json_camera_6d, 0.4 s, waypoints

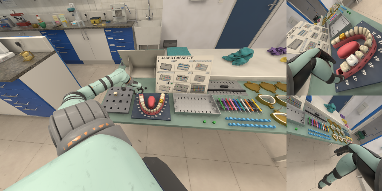R 483 247 266, 5 68 73, 78 -49 39, 81, tips 13 -10 103, 18 89 104, 3 90 105. L -35 -21 772, 5 67 74, -97 21 -12, 25, tips 12 -13 105, 12 -65 105, 5 -36 62. Base. Head 52 45. Camera 1429, -5 -67 -74
{"right": {"position": [0.483, 0.247, 0.266], "rotation": [-0.622, -0.553, 0.554, 0.781, -0.486, 0.392], "gripper": 0.081, "thumb": [0.013, -0.010, 0.103], "index": [0.018, 0.089, 0.104], "middle": [0.003, 0.090, 0.105]}, "left": {"position": [-0.035, -0.021, 0.772], "rotation": [0.236, 0.708, -0.665, -0.970, 0.208, -0.122], "gripper": 0.025, "thumb": [0.012, -0.013, 0.105], "index": [0.012, -0.065, 0.105], "middle": [0.005, -0.036, 0.062]}, "base": [0.000, 0.000, 0.000], "head": [0.899, 0.784]}

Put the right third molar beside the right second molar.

{"right": {"position": [0.483, 0.247, 0.266], "rotation": [-0.622, -0.554, 0.554, 0.781, -0.486, 0.392], "gripper": 0.081, "thumb": [0.013, -0.010, 0.103], "index": [0.018, 0.089, 0.104], "middle": [0.003, 0.090, 0.105]}, "left": {"position": [-0.110, -0.036, 0.786], "rotation": [0.631, 0.549, -0.548, -0.774, 0.496, -0.394], "gripper": 0.025, "thumb": [0.013, -0.013, 0.105], "index": [0.012, -0.065, 0.105], "middle": [0.005, -0.037, 0.062]}, "base": [0.000, 0.000, 0.000], "head": [0.898, 0.784]}
